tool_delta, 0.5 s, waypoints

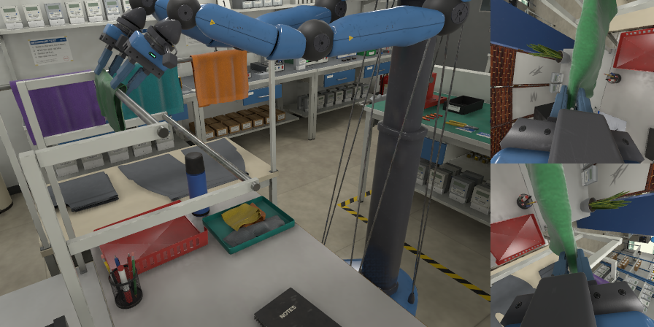R -398 194 981, -55 77 -33, -66 -64 -40, 20. L -298 194 818, -72 68 -13, 60 71 36, 21. Base. Camera 834, -2 45 89, 100 5 0

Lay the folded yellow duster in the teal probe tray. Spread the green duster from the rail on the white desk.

R501501492499500500493 L500499491500500500493 B500500500
